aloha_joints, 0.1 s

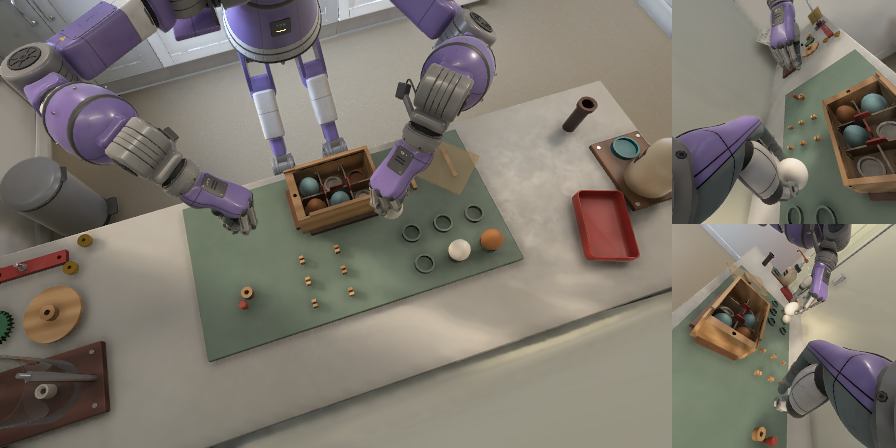R joints 121 61 -85 101 98 -57 -37, 566 -206 167, 29 -11 -95, 34 94 0, 0, tips 15 36 124, 16 57 126, 6 44 74, -10 40 66. L joints 100 31 -49 87 73 -80 -23, 606 81 167, 17 8 -98, -41 91 0, 19, tips 15 -23 124, 14 -70 126, 7 -44 63, -10 -42 56. Torso joints 397. Base. Camera 888 -88 825, -38 8 -92, 30 95 -4
[1.737, 0.533, -0.859, 1.523, 1.283, -1.398, -0.405, 0.20, 0.015, -0.023, 0.124, 0.014, -0.070, 0.126, 0.007, -0.044, 0.063, -0.010, -0.042, 0.056, 2.120, 1.061, -1.477, 1.763, 1.710, -0.993, -0.642, 0.00, 0.015, 0.036, 0.124, 0.016, 0.057, 0.126, 0.006, 0.044, 0.074, -0.010, 0.040, 0.066, 0.397, 0.000, 0.000, 0.000]

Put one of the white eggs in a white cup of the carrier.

[1.696, 0.554, -0.852, 1.698, 1.346, -1.434, -0.396, 0.04, 0.016, -0.036, 0.121, 0.017, -0.058, 0.123, 0.007, -0.044, 0.063, -0.010, -0.041, 0.056, 2.121, 1.061, -1.477, 1.764, 1.709, -0.994, -0.641, 0.00, 0.015, 0.037, 0.124, 0.016, 0.056, 0.126, 0.006, 0.044, 0.074, -0.010, 0.040, 0.066, 0.397, 0.000, 0.000, 0.000]
